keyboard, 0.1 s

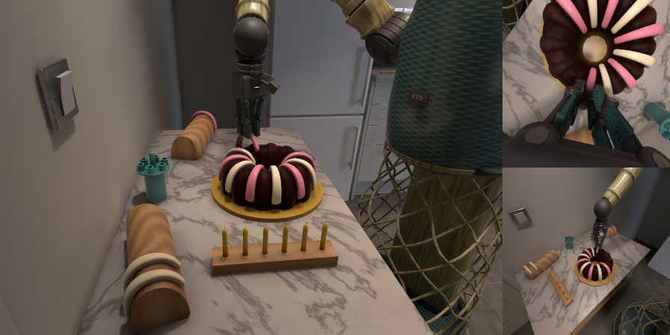R -2 315 835, -1 100 0, -80 -1 -60, 18. Base. Camera 462, 1 46 89, 100 -2 0

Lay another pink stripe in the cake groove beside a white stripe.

> f3 x4
